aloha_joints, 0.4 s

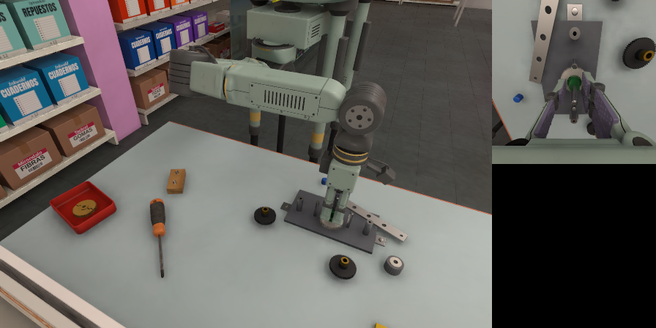R joints 7 108 -85 106 -71 90 2, 541 352 48, 0 0 -100, 99 14 0, 27. Torso joints 598. Base. Camera 1002 440 520, -64 -45 -63, -57 82 0
[0.127, 1.889, -1.476, 1.853, -1.240, 1.571, 0.034, 0.23, 0.598, 0.000, 0.000, 0.000]

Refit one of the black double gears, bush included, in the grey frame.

[0.126, 1.940, -1.412, 1.803, -1.176, 1.632, 0.013, 0.23, 0.598, 0.000, 0.000, 0.000]
